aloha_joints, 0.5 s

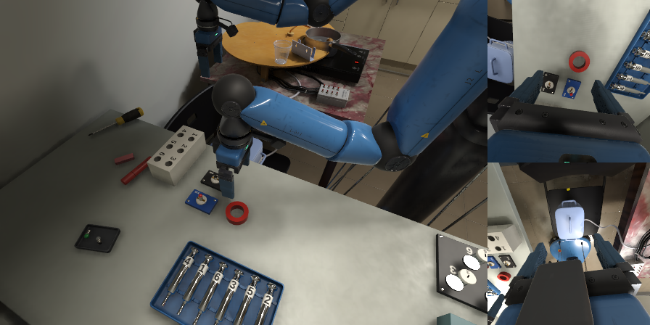R joints -14 40 63 0 -102 14, 644 -79 176, 0 0 -100, 0 -100 0, 94. L joints 15 0 114 0 -114 -15, 410 305 131, 0 0 -100, 0 100 0, 94. Torso joints 808. Base. Camera 270 646 606, 22 -62 -76, -94 -34 0
[0.263, -0.003, 1.995, -0.001, -1.992, -0.263, 1.00, -0.237, 0.697, 1.092, 0.000, -1.789, 0.237, 1.00, 0.808, 0.000, 0.000, 0.000]

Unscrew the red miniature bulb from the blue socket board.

[0.264, -0.006, 1.999, 0.000, -1.992, -0.264, 1.00, -0.237, 0.693, 1.101, 0.000, -1.793, 0.237, 1.00, 0.808, 0.049, 0.018, -0.081]
